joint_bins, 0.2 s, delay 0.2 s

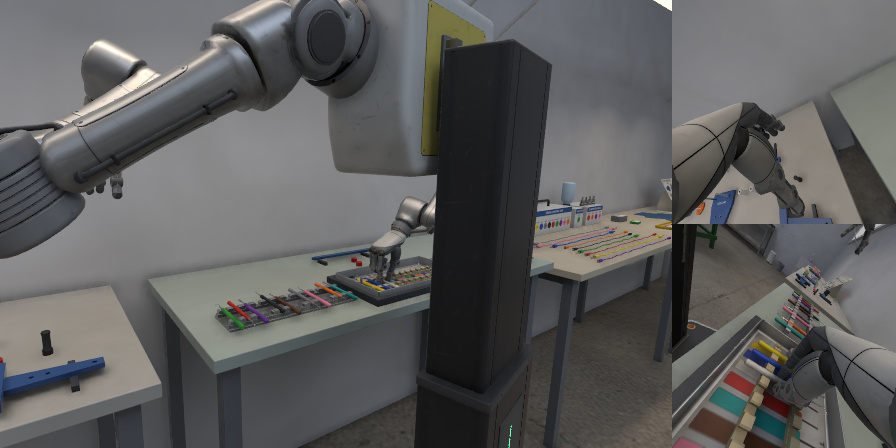R joints 20 83 -92 116 6 6 22, 296 -332 877, 2 7 -100, 27 96 8, 1, tips 16 37 135, 17 62 136, 7 47 72, -11 45 64. L joints 13 57 -11 143 41 -95 51, 501 336 1175, 0 0 -100, -100 0 0, 104, tips 9 10 133, 25 -112 135, 6 -113 135, -11 -113 131. Torso joints 919. Base. Camera -341 658 1261, 63 -75 -18, -77 -64 2

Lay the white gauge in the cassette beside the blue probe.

128 128 128 128 128 128 128 17 127 126 128 127 132 128 128 128 128 128 128 128 128 128 128 128 128 128 128 255 128 128 128 128 128 128 128 128 128 128 128 128 128 128 128 128
